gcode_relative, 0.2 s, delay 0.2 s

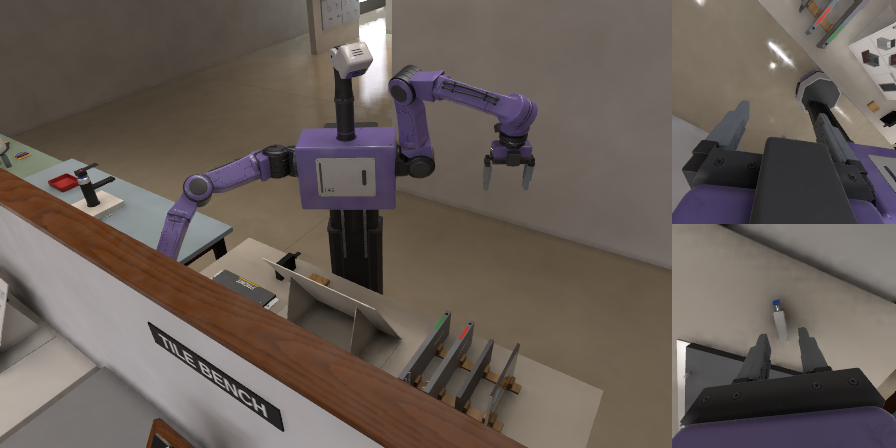R 537 -561 37, 7 -4 -100, 0 -100 4, 40. L 345 465 497, 0 0 -100, 0 -100 0, 94. Base. Camera 1505 156 1157, -82 -12 -56, -10 99 -6

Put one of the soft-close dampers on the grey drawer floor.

T1 G91 G1 X-0.1 Y-0.3 Z-0.6
